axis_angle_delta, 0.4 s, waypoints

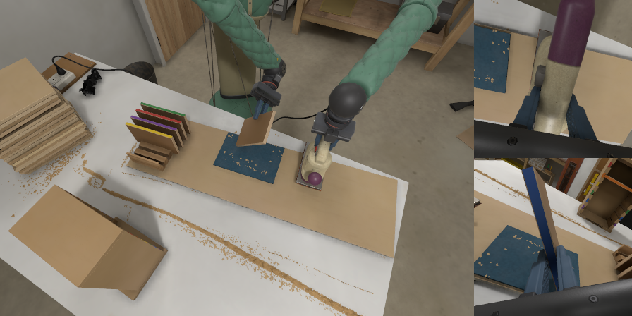R 730 29 949, 86 -40 -31, -16 -80 58, 11. L 897 223 991, 0 0 -100, 42 91 0, 34. Base. Camera 1306 -76 1669, -49 1 -87, 8 100 -3

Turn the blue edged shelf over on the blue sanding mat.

right position: 0.0 0.0 -5.5; rotation: -0.87 0.39 0.31 41.2; gripper: 0.0
left position: 0.0 0.0 0.4; rotation: 0.63 0.06 -0.78 0.2; gripper: 2.4
base: 0.0 0.0 0.0
